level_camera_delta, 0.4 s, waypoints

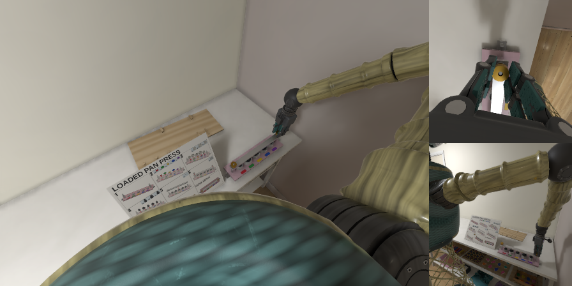R 353 752 617, 1 100 0, 43 0 -90, 25. Base. Head -20 54. Camera 856, 0 81 58, 100 0 0

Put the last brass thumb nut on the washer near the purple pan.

R500502500500568500515 B500500500 E500500
